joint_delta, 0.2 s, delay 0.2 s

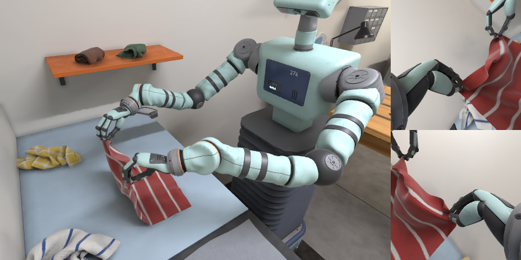R joints 52 20 -4 75 46 -48 4, 729 -161 989, 57 22 -79, 74 29 61, 0, tips 14 35 102, 18 48 104, 4 49 104. L joints 66 30 -40 68 49 -30 24, 729 51 989, 52 -31 -79, -68 41 -61, 0, tips 13 -35 103, 18 -47 105, 3 -45 104. Torso joints 235. Base. Camera 854 492 1414, -49 -69 -53, -82 56 3

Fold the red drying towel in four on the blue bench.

R533494485394502587439499t500503499i500497499m500499500 L535467459376535592425500t501493497i499507497m500501499 B500500500
